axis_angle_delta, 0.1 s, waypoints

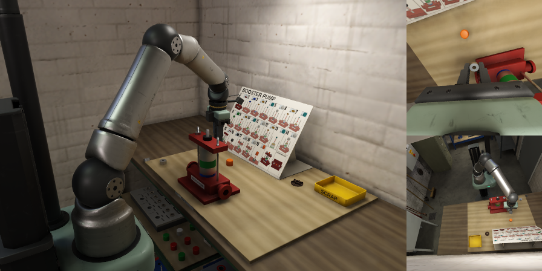R 550 268 149, 0 0 -100, -16 -99 0, 21. Base. Camera -92 -689 597, 48 80 -35, 85 -52 -1

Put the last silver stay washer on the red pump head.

position: -1.0 -1.7 2.2; rotation: -1.00 0.06 -0.06 0.4; gripper: 1.7
base: 0.0 0.0 0.0
